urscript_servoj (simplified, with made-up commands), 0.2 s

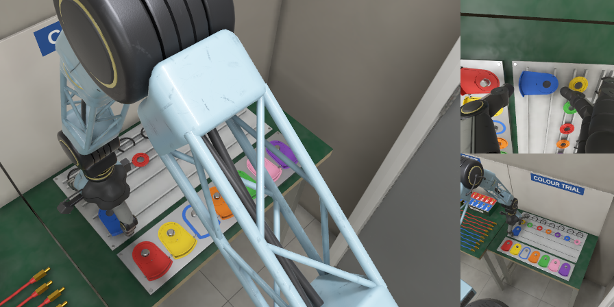R joints -6 49 1 106 -2 24 1, 699 74 40, 2 0 -100, 99 13 2, 91, tips 0 -58 176, 30 122 160, 0 56 178, -30 124 157. Torso joints 599. Camera 187 172 951, 44 -38 -81, -58 -81 6
servoj([-0.1001, 0.8637, 0.0192, 1.8498, -0.0380, 0.4117, 0.0159])
rq_move(102)
set_thumb([0.000, -0.058, 0.176])
set_index([0.030, 0.122, 0.160])
set_middle([0.000, 0.056, 0.178])
set_ring([-0.030, 0.124, 0.157])
set_torso([0.599])

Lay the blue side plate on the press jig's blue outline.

servoj([-0.1001, 0.8656, 0.0189, 1.8516, -0.0381, 0.4056, 0.0160])
rq_move(101)
set_thumb([0.000, -0.059, 0.176])
set_index([0.030, 0.125, 0.156])
set_middle([0.000, 0.057, 0.178])
